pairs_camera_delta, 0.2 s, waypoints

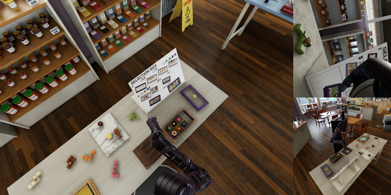R 46 148 931, 28 -22 93, -71 -70 4, 19, tips 13 17 104, 13 61 105, 5 37 62, -8 34 56, -18 33 50. Base. Camera 1008, -6 -43 -90

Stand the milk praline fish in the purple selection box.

position x=-31 y=+7 z=+2 rotation rx=-2.8 ry=-6.2 rz=-8.5 thumb thumb_x=+0 thumb_y=+0 thumb_z=+0 index index_x=+0 index_y=-1 index_z=+0 middle middle_x=+0 middle_y=+0 middle_z=+0 ring ring_x=+0 ring_y=+0 ring_z=+0 little little_x=+1 little_y=+0 little_z=-1
